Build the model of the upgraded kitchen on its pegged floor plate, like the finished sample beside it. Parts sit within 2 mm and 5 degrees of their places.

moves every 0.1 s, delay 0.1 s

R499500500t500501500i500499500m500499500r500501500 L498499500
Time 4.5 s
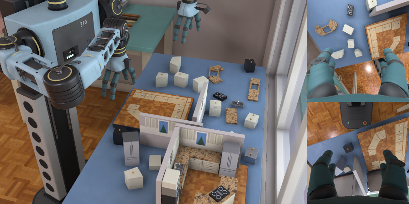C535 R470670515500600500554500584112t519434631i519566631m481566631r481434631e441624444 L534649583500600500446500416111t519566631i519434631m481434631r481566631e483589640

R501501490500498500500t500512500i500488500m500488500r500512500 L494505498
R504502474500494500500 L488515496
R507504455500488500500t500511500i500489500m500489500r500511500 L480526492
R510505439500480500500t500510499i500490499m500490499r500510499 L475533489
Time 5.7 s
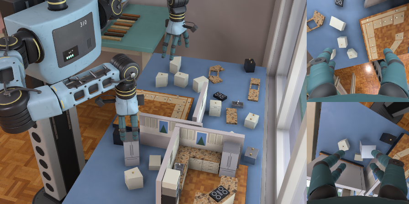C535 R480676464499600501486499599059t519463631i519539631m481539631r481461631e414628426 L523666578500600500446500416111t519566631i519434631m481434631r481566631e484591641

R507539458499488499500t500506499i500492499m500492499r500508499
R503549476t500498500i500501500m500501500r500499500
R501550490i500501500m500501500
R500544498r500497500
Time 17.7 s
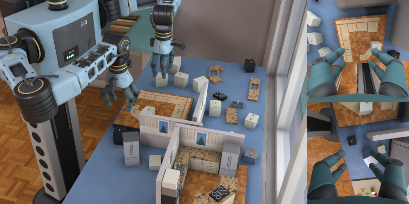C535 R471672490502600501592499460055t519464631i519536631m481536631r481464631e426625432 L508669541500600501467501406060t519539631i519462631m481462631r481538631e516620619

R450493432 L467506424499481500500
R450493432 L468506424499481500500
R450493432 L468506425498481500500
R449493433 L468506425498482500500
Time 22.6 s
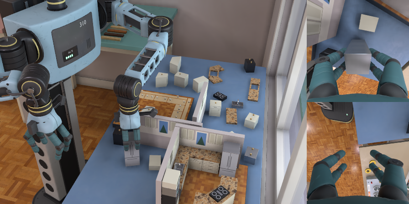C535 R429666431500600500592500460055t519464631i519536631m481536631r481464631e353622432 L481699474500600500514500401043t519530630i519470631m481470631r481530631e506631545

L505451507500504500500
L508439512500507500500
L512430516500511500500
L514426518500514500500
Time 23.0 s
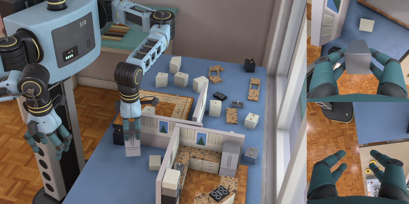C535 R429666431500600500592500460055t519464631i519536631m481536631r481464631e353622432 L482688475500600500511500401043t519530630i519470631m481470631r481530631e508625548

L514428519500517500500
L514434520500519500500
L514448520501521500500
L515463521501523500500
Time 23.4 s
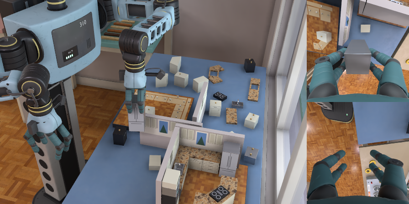C535 R429666431500600500592500460055t519464631i519536631m481536631r481464631e353622432 L487662481500600500491500400043t519530630i519470631m481470631r481530631e512614554

L518479524501530500500
L522490528500538500500
L525497532500546500500
L527499534500551500500
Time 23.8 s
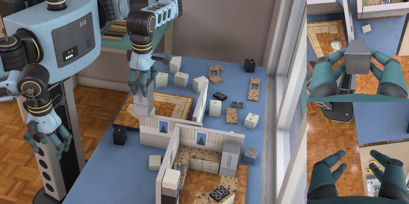C535 R429666431500600500592500460055t519464631i519536631m481536631r481464631e353622432 L493652489500600500459500409043t519530630i519470631m481470631r481530631e515611561

L527499535501553500500
L527500535501553500500
L525501533500549500500
L523506531500544500500
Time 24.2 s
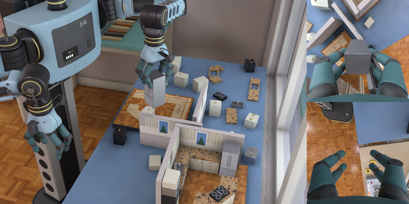C535 R429666431500600500592500460055t519464631i519536631m481536631r481464631e353622432 L502652500500600500415500448043t519530630i519470631m481470631r481530631e520614573

L522519529501539500500
L521533527501535500500
L522549528501532500500e504523533
Re502502498 L522559528500529500500e502524535
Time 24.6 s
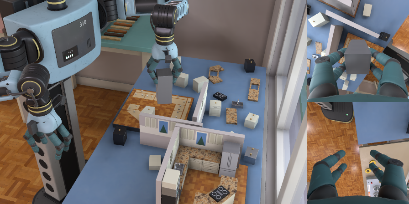C535 R429666431500600500592500460055t519464631i519536631m481536631r481464631e353622433 L510658510500600500400500494043t519530630i519470631m481470631r481530631e522619584

L520562527500524500500
L516559523500517500500
L510548515500510500500
R499500501 L505537509500505500500
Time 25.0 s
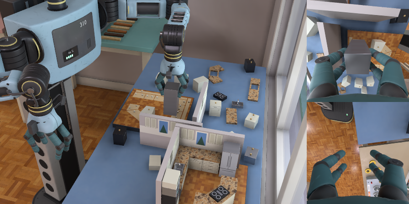C535 R429666431500600500592500460055t519464631i519536631m481536631r481464631e353623432 L517676517500600500402500521043t519530630i519470631m481470631r481530631e522627594

L501521504
L500510502
hold
hold
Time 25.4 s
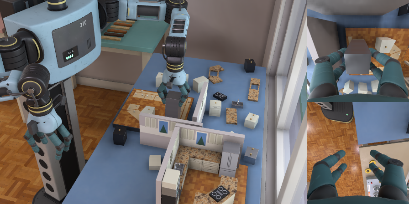C535 R429666431500600500592500460055t519464631i519536631m481536631r481464631e353623432 L519688520500600500404500528043t519530630i519470631m481470631r481530631e522631597

hold
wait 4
L499503501500500499500
L499508501
L499509501500501499500
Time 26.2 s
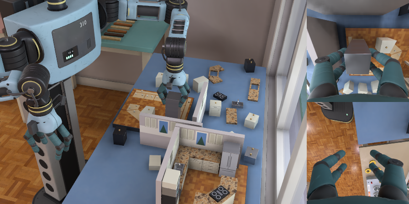C535 R429666431500600500592500460055t519464631i519536631m481536631r481464631e353623432 L519689520500600500404500527043t519530630i519470631m481470631r481530631e522631597

L499508501
L499507501
L499507501
hold
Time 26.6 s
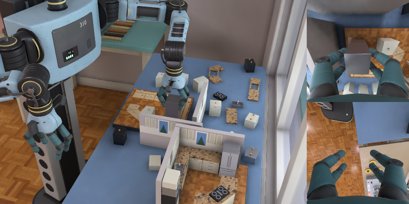C535 R429666431500600500592500460055t519464631i519536631m481536631r481464631e353623432 L519692520501600500404501528043t519530630i519470631m481470631r481530631e522633596

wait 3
L499500501t500489498i500518495m500518495r500482495
L499501501t500499500i500499500m500499500r500500501
Lt500502500i500498500m500498500r500502500
L500500501t500504500i500496500m500496500r500504500
L500498501t500508500i500494500m500493500r500508499
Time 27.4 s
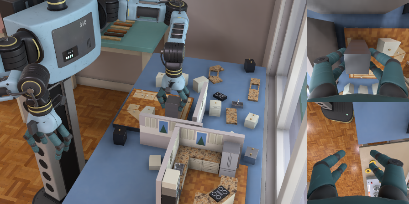C535 R429666431500600500592500460055t519464631i519536631m481536631r481464631e353623432 L518693520501600500404501528048t519531630i519467631m481467631r481532632e522633596

L500494501t500508501i500493500m500493500
L499481501t500505501i500496500m500496500r500505500
L500468502500499500500t500501500r500502500
L504458507501497499500
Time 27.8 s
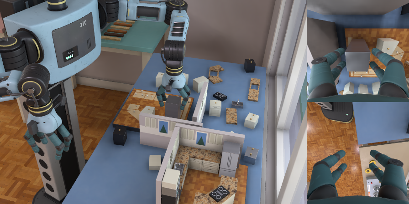C535 R429666431500600500592500460055t519464631i519536631m481536631r481464631e353623432 L519690520501600500404501528061t519539631i519462631m481461631r481538631e522632596

L510454514502492499500
L517463528506481499500
L522476541511469500500
L521490552515458501500
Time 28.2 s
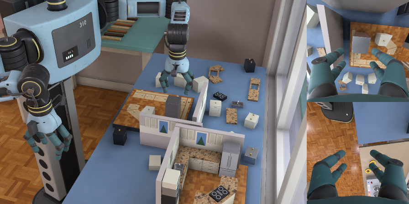C535 R429666431500600500592500460055t519464631i519536631m481536631r481464631e353623432 L522676525502600504401501515060t519538631i519462631m481461631r481538631e522627599

L517499557517452502500
L510507559518448505500e494500525
L504513561518447507500e492502528
L497516564517446510500e487505537
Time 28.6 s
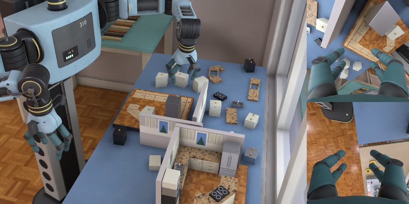C535 R429666431500600500592500460055t519464631i519536631m481536631r481464631e353623432 L528676544491597521408499461060t519538631i519462631m481462631r481538631e520626607

L492517568515447512500e481505546
L486517572513449514500
L481517575510452514500
L475518576507457513500
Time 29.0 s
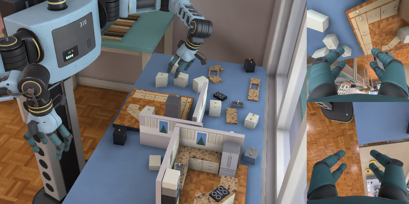C535 R429666431500600500592500460055t519464631i519536631m481536631r481464631e353623432 L525681567464590522447499415060t519538631i519462631m481462631r481538631e514627622

L472519575505464512500
L471524568503472510500
L473529557502480507500
L480531540502488504500
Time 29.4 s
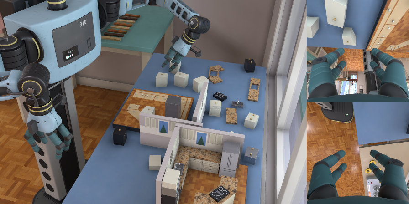C535 R429666432500600500592500460055t519464631i519536631m481536631r481464631e353623432 L516688591446584508485499401060t519538631i519462631m481461631r481538631e499627642

L488529523
L494520511501498501500
hold
hold
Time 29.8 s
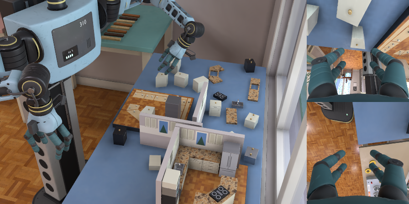C535 R429666431500600500592500460055t519464631i519536631m481536631r481464631e353623432 L512697598443582504493500400060t519538631i519462631m481461631r481538631e492626647

hold
hold
hold
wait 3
L499500499
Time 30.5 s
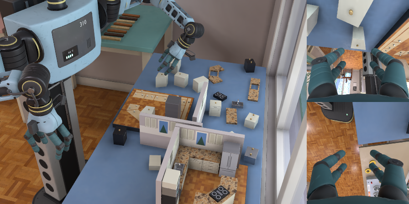C535 R429666432500600500592500460055t519464631i519536631m481536631r481464631e353623432 L512697599443582504493500400060t519538631i519462631m481461631r481538631e492626647

hold
L499500499
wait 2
L500510499t500498500i500503500m500503500r500497500
L501520498t500493500i500510499m500510499r500490499
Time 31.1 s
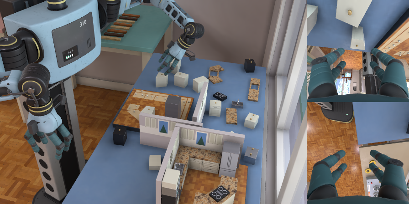C535 R429666432500600500592500460055t519464631i519536631m481536631r481464631e353623432 L511698598443582504493500400060t519538631i519462631m481461631r481538631e492626647

L501530498500501500500t500497500i500504500m500504500r500496500
L500533499t500492500i500511499m500511499r500489499
L499530500t500502500i500497500m500497500r500503500
L499524501
